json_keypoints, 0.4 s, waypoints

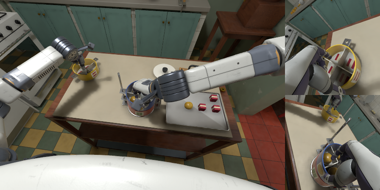R 388 53 157, -3 8 -100, 72 69 3, 25, tips 15 19 124, 15 74 125, 6 43 74, -10 40 66, -21 39 59. L 618 418 92, 1 -1 -100, -87 -49 0, 60, tips 15 4 125, 15 -98 126, 6 -43 74, -10 -40 66, -21 -39 59. Base. Head 7 56. Camera 121 10 600, 56 7 -83, 13 -99 0
{"right": {"points": [391.4, 43.8, 277.1, 372.1, 37.4, 156.7, 404.4, 68.2, 158.2], "thumb": [14.8, 19.2, 124.4], "index": [15.3, 74.2, 125.3], "middle": [6.1, 43.3, 74.1], "ring": [-9.6, 40.1, 65.6], "little": [-21.4, 39.3, 59.4]}, "left": {"points": [617.2, 419.0, 212.2, 583.1, 398.8, 92.1, 652.8, 437.8, 92.3], "thumb": [14.9, 4.0, 124.6], "index": [14.9, -98.1, 125.6], "middle": [6.0, -43.5, 74.2], "ring": [-10.1, -40.5, 65.9], "little": [-21.3, -39.3, 59.5]}, "base": [0.0, 0.0, 0.000], "head": [0.126, 0.977]}

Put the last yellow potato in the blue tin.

{"right": {"points": [371.4, -48.9, 265.5, 342.0, -48.2, 146.8, 375.2, -14.9, 148.1], "thumb": [14.8, 18.3, 124.4], "index": [15.3, 76.2, 125.3], "middle": [6.1, 43.2, 74.6], "ring": [-9.6, 40.1, 65.0], "little": [-20.7, 38.8, 59.5]}, "left": {"points": [616.3, 418.3, 213.2, 582.3, 398.4, 93.1, 651.6, 437.2, 93.3], "thumb": [15.4, 3.5, 124.6], "middle": [6.1, -43.7, 73.6], "ring": [-10.2, -40.5, 66.0], "little": [-21.0, -39.4, 59.5]}, "base": [0.0, -0.8, 0.000], "head": [0.145, 0.969]}
